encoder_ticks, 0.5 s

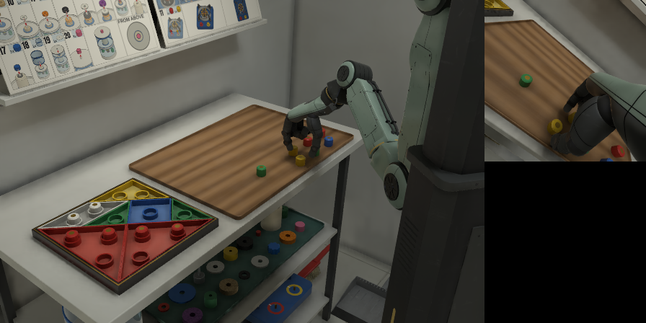R joints -1 -5 122 23 -88 -35, 483 100 56, 0 0 -100, 75 66 0, 31, tips 20 22 149, 20 91 150, 8 53 89, -14 48 80. Torso joints 654. Base. Camera -735 565 718, 85 -21 -48, -23 -97 1
2041,1995,3440,2313,1045,1649,31,20,22,149,20,91,150,8,53,89,-14,48,80,654,0,0,2048

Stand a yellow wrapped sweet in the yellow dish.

2041,1981,3404,2313,1092,1629,21,20,28,149,20,81,150,8,53,89,-14,49,79,654,0,0,2048
